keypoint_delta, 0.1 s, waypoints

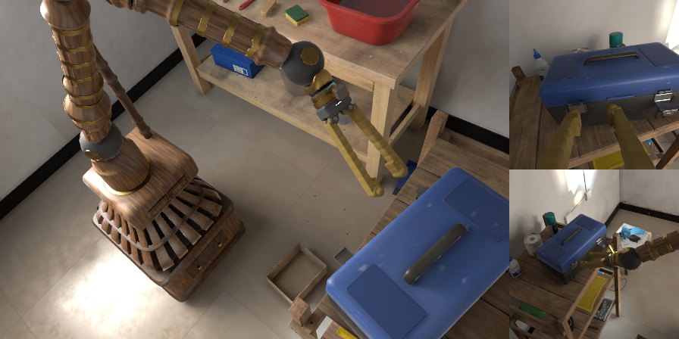R 158 793 466, 50 58 -64, -79 -1 -62, 52. Camera 955, -15 82 55, 98 18 0

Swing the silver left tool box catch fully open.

R536500513503497503505499501
